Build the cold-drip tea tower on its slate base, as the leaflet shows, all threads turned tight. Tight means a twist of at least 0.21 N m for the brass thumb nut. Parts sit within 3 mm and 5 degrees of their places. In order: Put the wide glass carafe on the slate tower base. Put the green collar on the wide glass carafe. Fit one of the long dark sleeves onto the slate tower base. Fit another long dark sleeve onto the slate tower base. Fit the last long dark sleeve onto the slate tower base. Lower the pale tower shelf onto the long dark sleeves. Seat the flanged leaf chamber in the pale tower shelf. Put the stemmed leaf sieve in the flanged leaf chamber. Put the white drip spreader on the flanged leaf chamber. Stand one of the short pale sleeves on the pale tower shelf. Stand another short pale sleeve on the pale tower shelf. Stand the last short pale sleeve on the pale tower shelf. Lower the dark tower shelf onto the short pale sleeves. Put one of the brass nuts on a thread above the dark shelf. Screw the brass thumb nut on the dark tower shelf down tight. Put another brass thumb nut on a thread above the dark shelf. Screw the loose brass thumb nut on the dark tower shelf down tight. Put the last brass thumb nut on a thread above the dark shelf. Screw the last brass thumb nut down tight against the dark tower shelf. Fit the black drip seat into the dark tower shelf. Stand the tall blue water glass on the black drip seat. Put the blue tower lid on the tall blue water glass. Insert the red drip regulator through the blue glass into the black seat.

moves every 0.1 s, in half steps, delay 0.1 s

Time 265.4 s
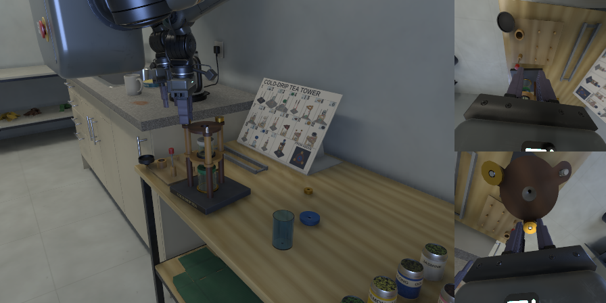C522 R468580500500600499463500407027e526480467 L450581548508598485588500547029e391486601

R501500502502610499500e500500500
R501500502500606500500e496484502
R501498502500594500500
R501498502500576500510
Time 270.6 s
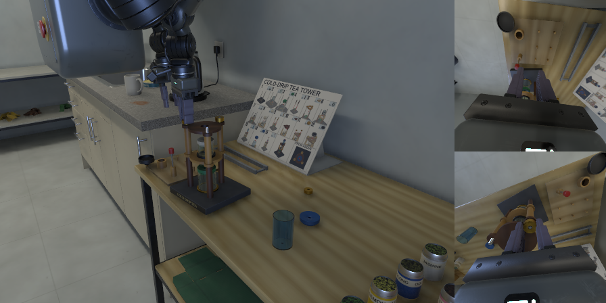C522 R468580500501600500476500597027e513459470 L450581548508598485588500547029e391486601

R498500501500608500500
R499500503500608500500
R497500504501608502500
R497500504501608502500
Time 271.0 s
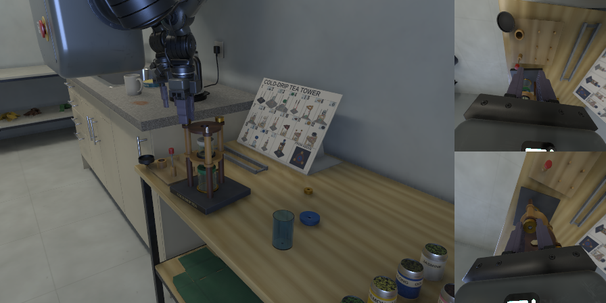C522 R468580500501600499555500584027e517464470 L450581548508598485588500547029e391486601

R499500503502608499500e514522497
R499500503502608499500
R500500504500608500500
R500500504500608500500
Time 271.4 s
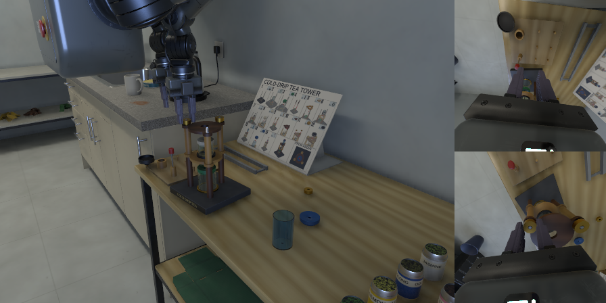C522 R468580499500600499599500517027e521469469 L450581548508598485588500547029e391486601

R500500504502608499500e512520497
R501500502502608499500
R499500498500608500500
R497500499500610500500
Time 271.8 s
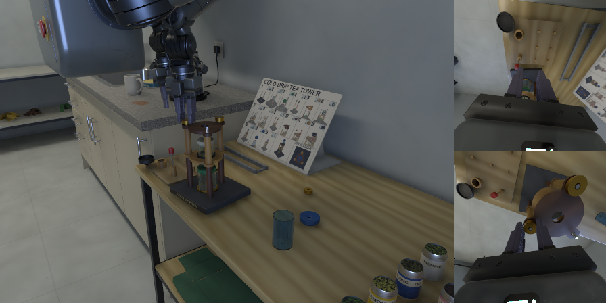C522 R468580500500600500580500440027e524475468 L450581548508598485588500547029e391486601

R499500503500608500500e506522499
R499500503500594500500
R499500503500578500500
R499500503500548500500
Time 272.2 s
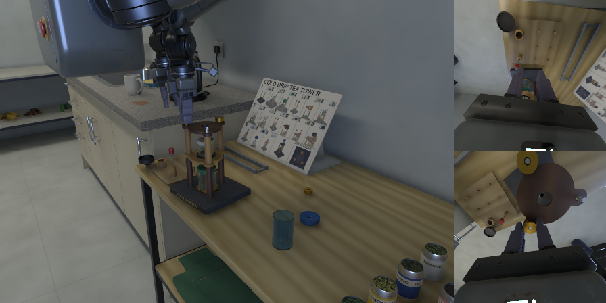C522 R468580500500600499519499402027e525479467 L450581548508598485588500547029e391486601

hold
hold
hold
R499500503503514501500
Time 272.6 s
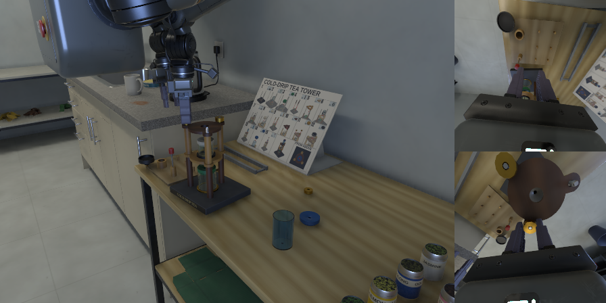C522 R468580500500600499505499400026e525480467 L450581548508598485588500547029e391486601

R499500503503524501500
R499500503500518500500
hold
hold
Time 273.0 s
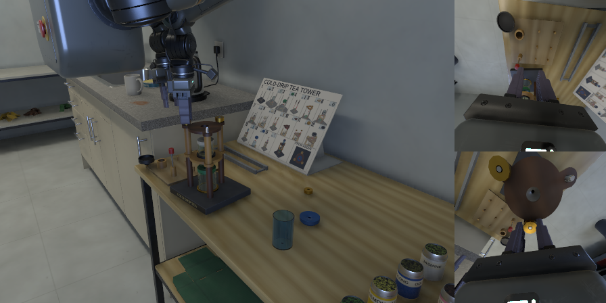C522 R468580500500600500494500400026e526480467 L450581548508598485588500547029e391486601

R501500502500502500510
hold
hold
hold
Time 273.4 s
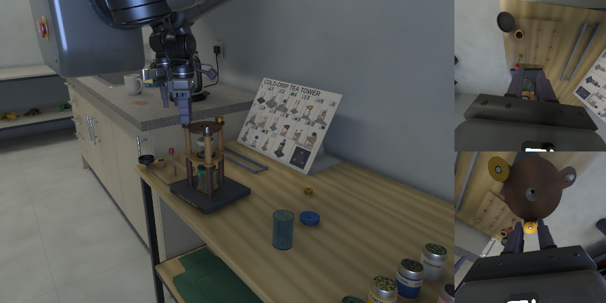C522 R468580500500600500493500400036e526480467 L450581548508598485588500547029e391486601

R500496500
R499476498
R504456498500498500509e504462485
R521454498500492500500
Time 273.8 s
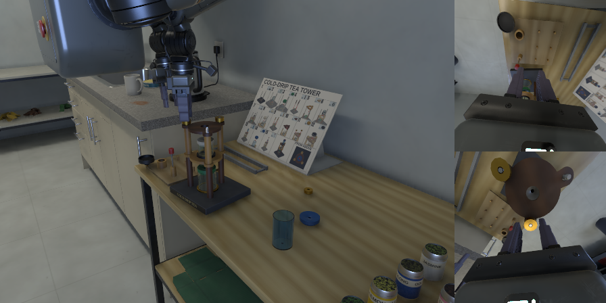C522 R469575500500600500493500400045e526476466 L450581548508598485588500547029e391486601

R539464497500482500500
R558484496500472500500
R573500494500466500500
R579508493500464500500
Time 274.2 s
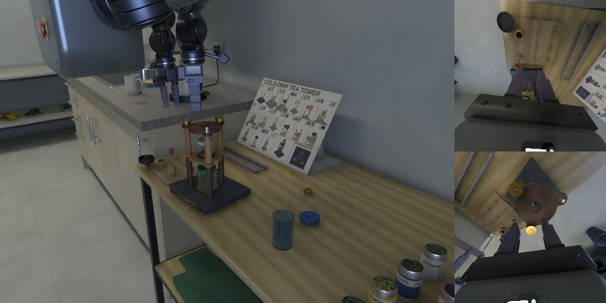C522 R480571499500600500513500401045e532472456 L450581548508598485588500547029e391486601

R580508495500462500500
R580508495500462500500
R579506493502464499500
R579506493502464499500e516490455
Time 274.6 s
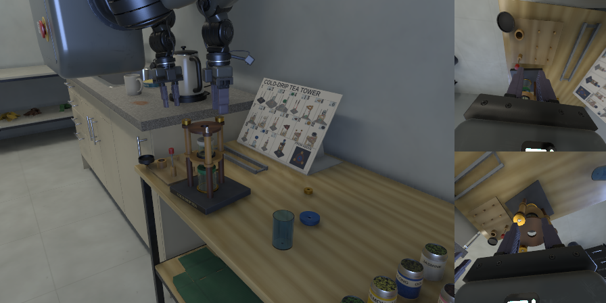C522 R498572498500600500540500408045e538471444 L450581548508598485588500547029e391486601

R580508495500462500500
R580508495500462500500
R577508494500462500500
R579508493500464500500
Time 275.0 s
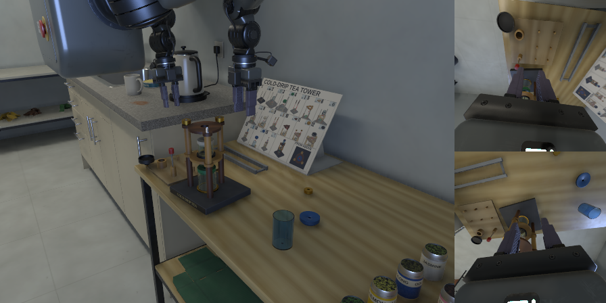C522 R516574496500600500564500423045e540470436 L450581548508598485588500547029e391486601

R579506493502464499500
R577506494502462499500
R577508494499462498500e500490487
R578510496499462498500
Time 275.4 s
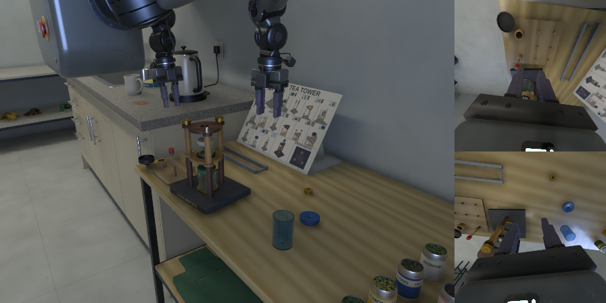C522 R533576495500600500583500444045e541470431 L450581548508598485588500547029e391486601

R578510496502462499500
R571514495500464500500e508520489
R564520494500464500500e509528496
R556528495500462500500e508528498
